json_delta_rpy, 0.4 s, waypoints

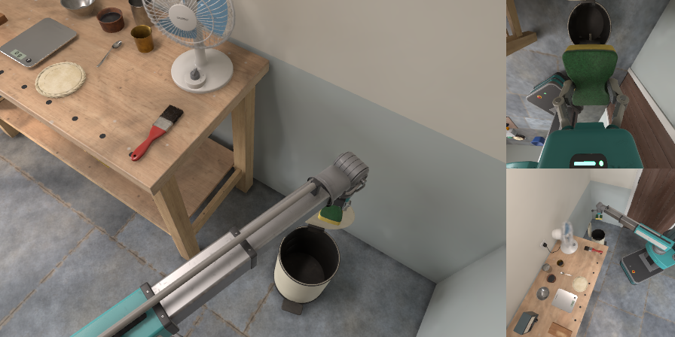R 434 -775 814, 0 0 -100, -49 -87 0, 49. Camera 25 -440 1769, 51 -11 -85, -20 -98 1

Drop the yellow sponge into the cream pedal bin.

{"arm": {"position": {"x": 0.2, "y": 0.3, "z": -48.1}, "grip": 0.68}}
